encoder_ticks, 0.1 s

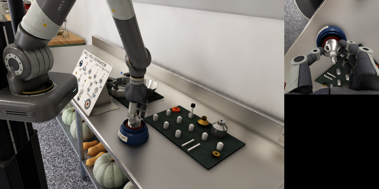R joints 12 30 39 133 -45 32 -34, 412 162 117, 0 4 -100, 14 99 4, 54, tips 0 -36 176, 30 30 178, 0 40 179, -30 29 177. Torso joints 915. Base. Camera 489 -637 620, -6 90 -44, 99 9 6
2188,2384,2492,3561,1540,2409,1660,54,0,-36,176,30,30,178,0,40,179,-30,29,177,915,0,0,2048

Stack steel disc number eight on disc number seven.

2189,2382,2493,3561,1541,2410,1658,39,0,-33,175,30,29,178,0,35,178,-30,30,177,915,0,0,2048
